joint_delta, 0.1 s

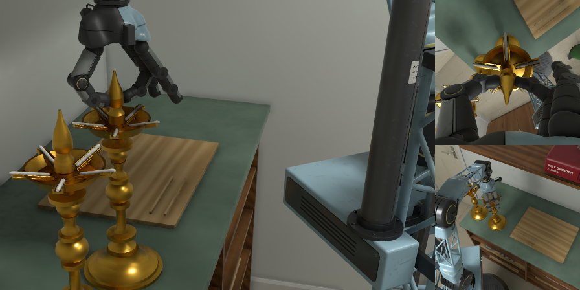R joints -56 12 12 106 -3 62 148, 287 527 365, 0 0 -100, 20 -98 0, 23, tips 0 -25 157, 30 96 176, 0 21 160, -30 108 170. Torso joints 547. Base. Camera -689 796 756, 81 -39 -43, -42 -91 3

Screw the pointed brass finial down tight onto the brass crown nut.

R495500494499501500543485t500512494i500500500m500478488r500500500 B500500500
